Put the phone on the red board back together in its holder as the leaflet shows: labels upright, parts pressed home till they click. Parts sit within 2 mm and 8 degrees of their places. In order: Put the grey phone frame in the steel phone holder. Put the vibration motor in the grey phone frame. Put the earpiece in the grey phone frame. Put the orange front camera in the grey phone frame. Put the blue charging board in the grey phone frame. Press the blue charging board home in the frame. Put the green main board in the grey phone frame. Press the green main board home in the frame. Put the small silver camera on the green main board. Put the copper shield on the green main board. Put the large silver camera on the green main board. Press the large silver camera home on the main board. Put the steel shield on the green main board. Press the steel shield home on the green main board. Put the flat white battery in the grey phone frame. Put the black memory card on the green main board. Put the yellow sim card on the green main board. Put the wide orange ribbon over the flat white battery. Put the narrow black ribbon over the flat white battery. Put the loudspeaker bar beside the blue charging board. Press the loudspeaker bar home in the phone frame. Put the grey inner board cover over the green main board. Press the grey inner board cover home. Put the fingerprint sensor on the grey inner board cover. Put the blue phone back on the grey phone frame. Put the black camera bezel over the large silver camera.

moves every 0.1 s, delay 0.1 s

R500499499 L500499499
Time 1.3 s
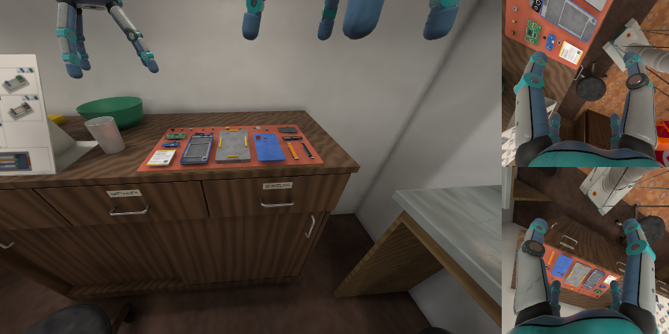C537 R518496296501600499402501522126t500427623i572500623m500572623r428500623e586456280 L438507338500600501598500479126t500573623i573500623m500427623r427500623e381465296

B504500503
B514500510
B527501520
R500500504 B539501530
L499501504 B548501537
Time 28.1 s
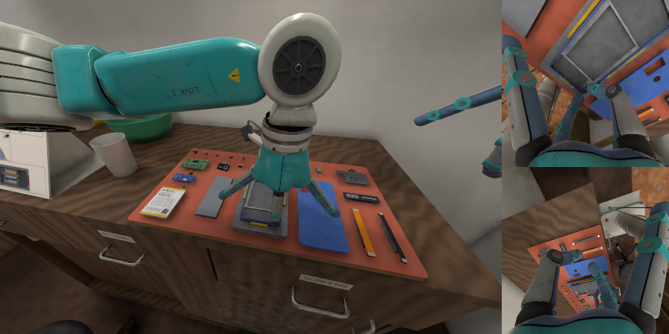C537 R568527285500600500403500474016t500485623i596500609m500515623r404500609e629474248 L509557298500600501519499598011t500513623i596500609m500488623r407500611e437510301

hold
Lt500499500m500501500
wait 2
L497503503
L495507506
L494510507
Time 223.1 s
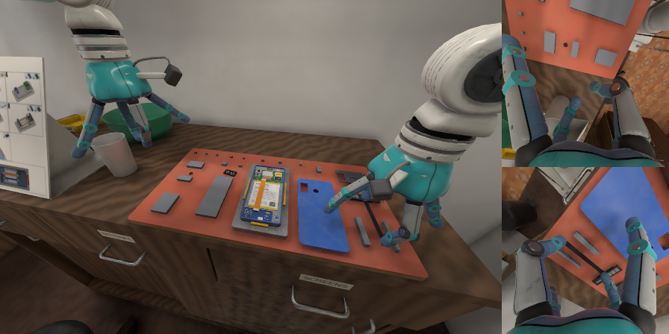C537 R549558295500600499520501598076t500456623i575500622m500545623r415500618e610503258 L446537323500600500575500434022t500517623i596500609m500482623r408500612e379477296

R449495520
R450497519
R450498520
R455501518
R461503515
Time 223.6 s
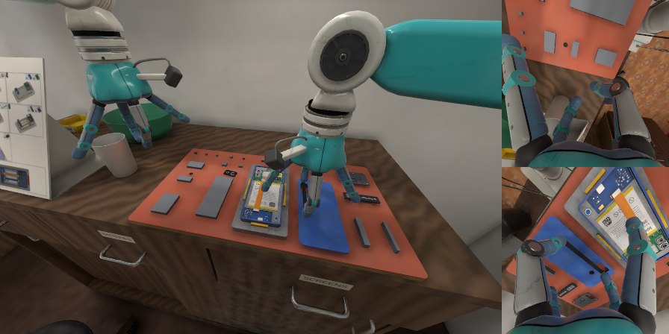C537 R522557306501600499520501598076t500456623i575500622m500545623r415500618e584503272 L446537323500600500575500434022t500517623i596500609m500482623r408500612e379478296

R474506509
R486507505
R495504502
hold
hold
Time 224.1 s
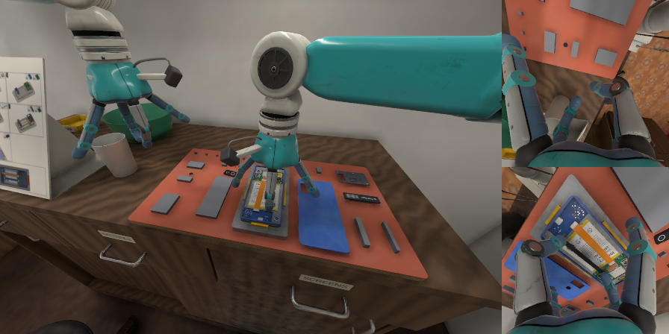C537 R510560311501600499520501598076t500456623i575500622m500545623r415500618e571503275 L446537323500600500575500434022t500517623i596500609m500482623r408500612e379478296

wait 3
R500499499
hold
hold
R500500499501501500500
R499501499502501500500
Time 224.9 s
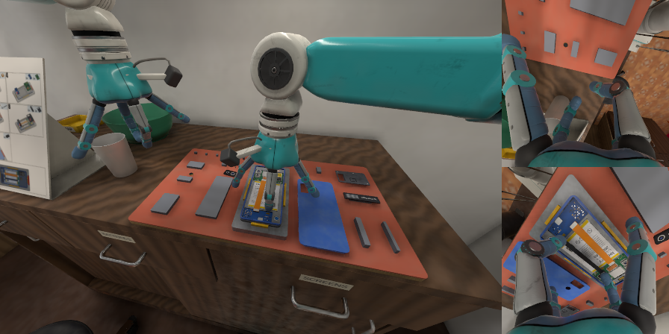C537 R510560311501600499520501598076t500456623i575500622m500545623r415500618e571503274 L446537323500600500575500434022t500517623i596500609m500482623r408500612e379478296

R499502499
R499504499
R500505499
R500505499
R500507499
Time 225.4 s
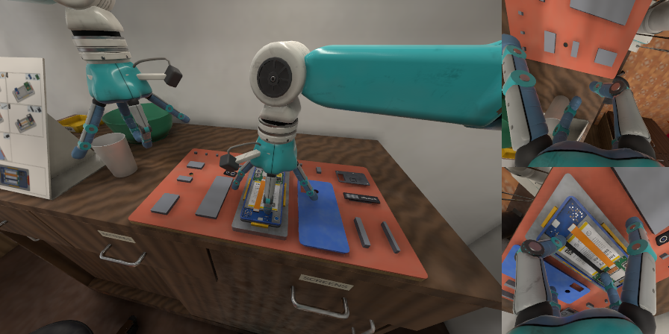C537 R509562312501600501521499598076t500456623i575500622m500545623r415500618e571504274 L446537323500600500575500434022t500517623i596500609m500482623r408500612e379478296

R500510499
hold
R500509499
hold
hold
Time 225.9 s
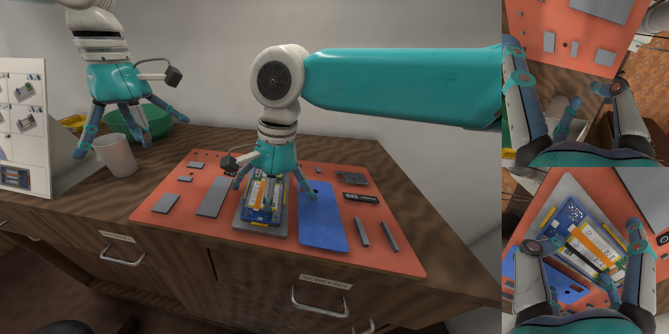C537 R509563312500600501521499598076t500455622i575500622m500545622r415500618e570505274 L446537324500600500575500434022t500517623i596500609m500482623r408500612e379478296

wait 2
R500504499t500505500i502500499m500491500
R500500499t500501501i510500494m500497501r496500497
R500499499t500496501i512500494m500503501r491500493
R500499499t500494501i518500488m500506501
R500498499t500494500i512500491m500507500
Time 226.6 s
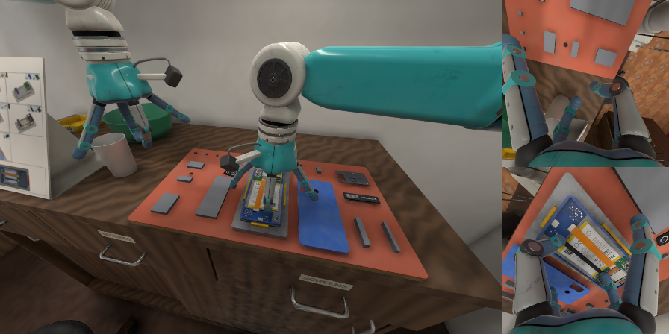C537 R509562312500600501521499598076t500455623i583500618m500545623r413500616e571504274 L446537323500600500575500434022t500517623i596500609m500482623r408500612e379478296

R500496499t500494500i508500493m500507500r495500496
R500492499t500495500i506500495m500503500
R500488500t500499500i504500496r497500497
R500486499t500501500m500499500r497500497
R500488499i503500498r497500497
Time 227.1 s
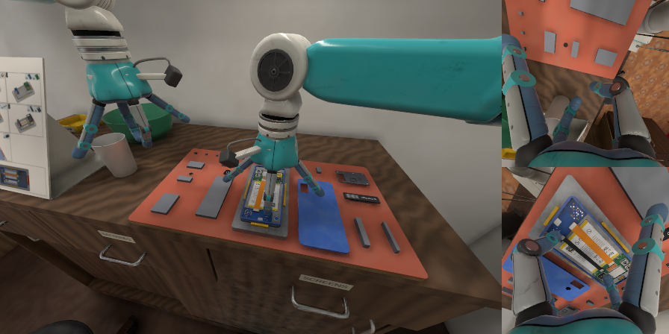C537 R509560311501600501521499598091t500448623i594500610m500552623r407500611e571503274 L446537323500600500575500434022t500517623i596500609m500482623r408500612e379477296

R500492499i502500498r497500497
Ri503500497
hold
Ri501500499
Rr494500495
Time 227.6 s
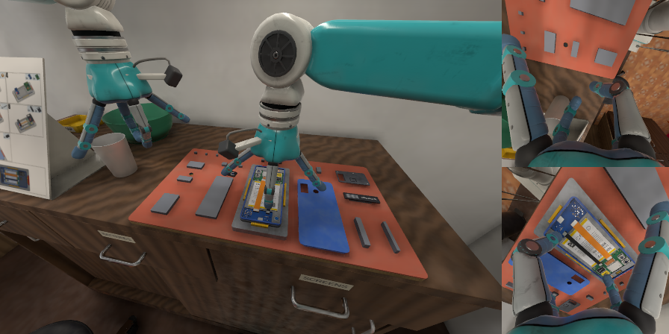C537 R510557311501600501521499598088t500449623i596500608m500551623r408500612e572502275 L446537323500600500575500434022t500517623i596500609m500482623r408500612e379478296

hold
Rt500504500m500496500r496500497
R501496499t500511500m500488500e502496502
R504493499t500511500m500488500
R508493500t500509500m500488500
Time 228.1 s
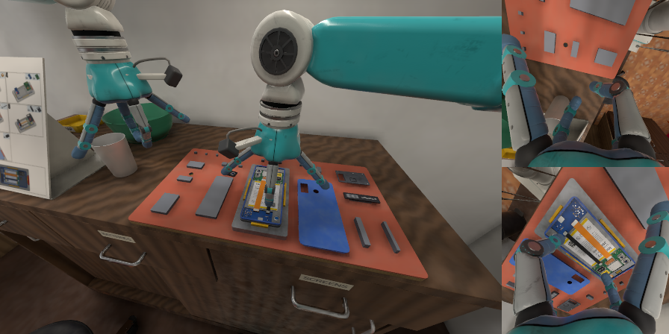C537 R510556311501600501521499598075t500456623i596500608m500544623r404500609e572501275 L446537323500600500575500434022t500517623i596500609m500482623r408500612e379477296

R512495500t500511500m500488500
R517496499t500512500m500488500
R521497499t500512500m500487500
R524498500t500512500m500487500
R526498500t500512500m500487500
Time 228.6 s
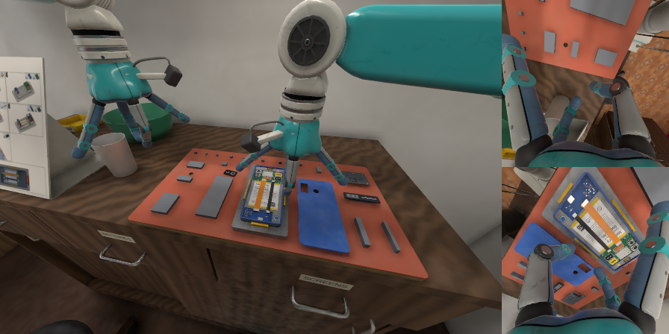C537 R519554312501600501521499598041t500473623i596500608m500527624r404500608e579501274 L446537323500600500575500434022t500517623i596500609m500482623r408500612e379477296

R527499500t500503499i499500501m500495498r501500500
R528500500t500508497i497500503m500488495r503500502
R528500500499500500500t500502500i500500501m500497499r499500500
R528500499t500506498i498500501m500492497r501500501
R527500499t500508496i497500503m500488494r503500502
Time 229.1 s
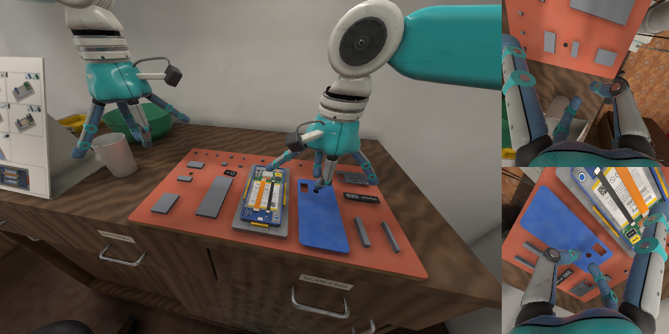C537 R533554312500600500521500598018t500483622i595500609m500514621r405500609e591501271 L446537323500600500575500434022t500517623i596500609m500482623r408500612e379477296

R527500500t500499500i502500498m500501501r499500500
R528501500t500502500i502500498m500498500r501500501
R528502500t500496503i503500497m500506504r497500498e520495491
R526502500t500503499i499500501m500496498r502500502
R525501500t500497502i502500498m500506503r498500499
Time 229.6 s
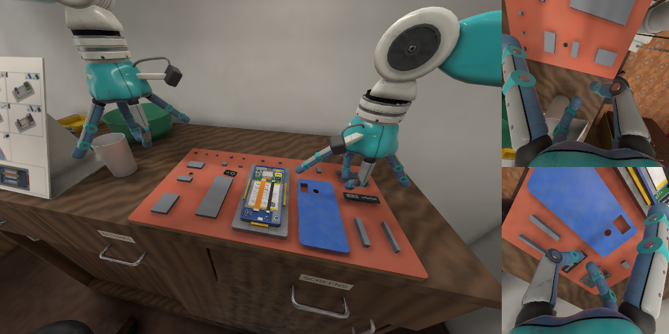C537 R547555312500600500521500598010t500487621i594500610m500510620r405500610e602500266 L446537323500600500575500434022t500517623i596500609m500482623r408500612e379477296

R521502499
R517503499
R513503499i501500499
R510503500r498500498
R506504500
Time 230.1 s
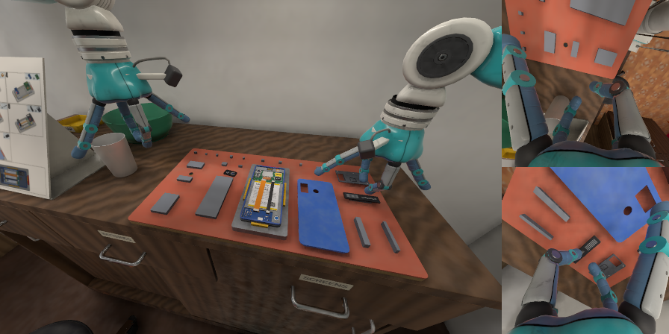C537 R558557312500600500521500598019t500484623i596500608m500516623r405500610e608499262 L446537323500600500575500434022t500517623i596500609m500482623r408500612e379477296

R502504499
R500502499
hold
hold
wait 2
R500507499
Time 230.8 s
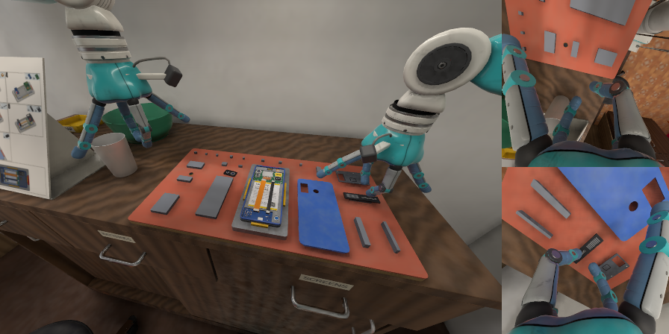C537 R559559312500600500521500598019t500484623i596500608m500516623r405500610e609500261 L446537323500600500575500434022t500517623i596500609m500482623r408500612e379477296

R500514499
R500514499
R500509500500499500500
R500505499
R499501499500500500500
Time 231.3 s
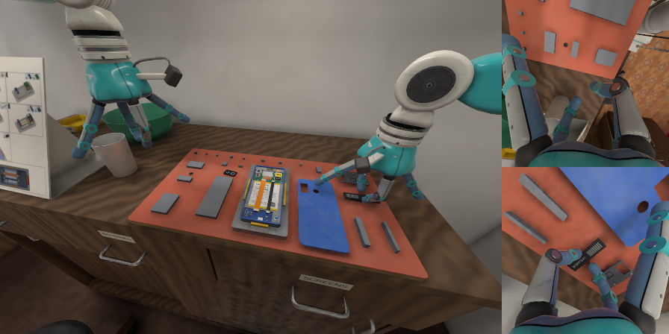C537 R559565312500600500520500598019t500484623i596500608m500516623r405500610e608502260 L446537323500600500575500434022t500517623i596500609m500482623r408500612e379477296

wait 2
R500498499
hold
Rt500504500m500496500r499500499
Rt500505500m500495500
Rt500505500m500495500
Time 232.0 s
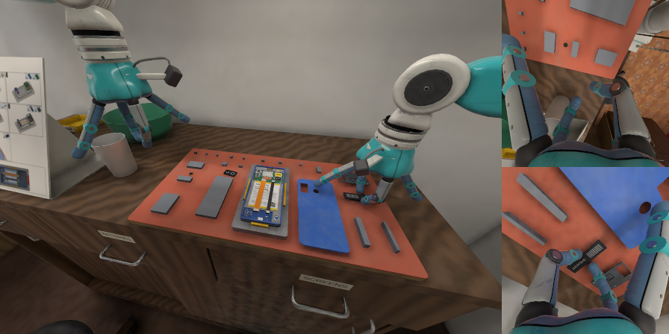C537 R559565312500600499520500598016t500486623i596500608m500515623r405500610e608503260 L446537323500600500575500434022t500517623i596500609m500482623r408500612e379477296

Rt500505500m500495500
Rt500504498i499500501m500494497
Rt500505497i497500503m500491495r501500500
Rt500507496i496500503m500489494r502500501
Rt500507497i495500504m500490495r502500502
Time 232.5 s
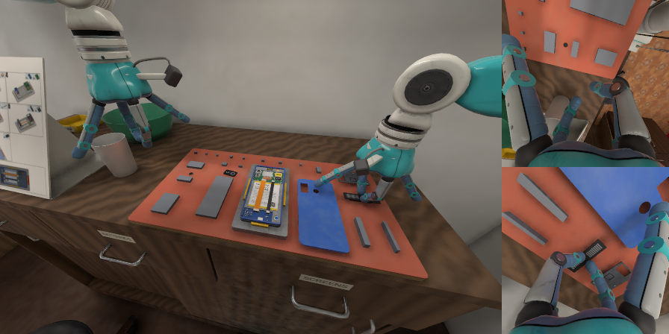C537 R559565312500600499520500598005t500490622i595500610m500509622r407500612e608503260 L446537323500600500575500434022t500517623i596500609m500482623r408500612e379477296

Rt500508496i495500504m500488494r501500501
Rt500509495i495500504m500487493r501500500
Rt500510495i495500504m500486492r502500501
Rt500511494i494500504m500485491r502500502
R500497499i495500503m500483490r506500504
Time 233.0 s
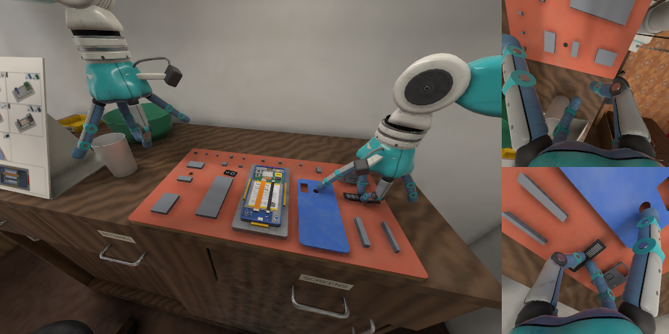C537 R559565312500600499520501598005t500491623i588500615m500509623r412500615e608503260 L446537323500600500575500434022t500517623i596500609m500482623r408500612e379477296

R500495499t500512493i495500503m500482489
R498492499t500513492i495500503m500481488
R496489498i494500503r504500502
R489487497r504500502
R481487495
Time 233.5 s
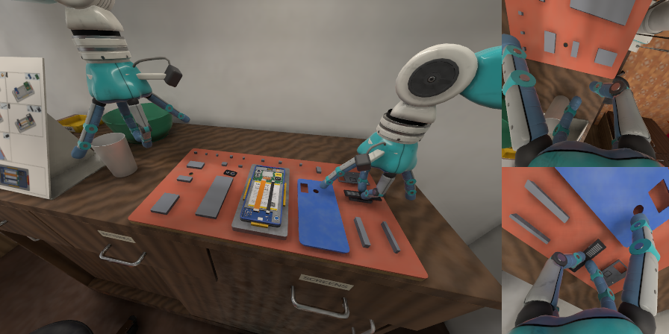C537 R558562312500600499520500598005t500491623i580500620m500509623r418500619e608502261 L446537323500600500575500434022t500517623i596500609m500482623r408500612e379477296

R468488491i497500501r504500502
R459489489
R453491487
R452493487i499500501r503500501
R452495486e469503514
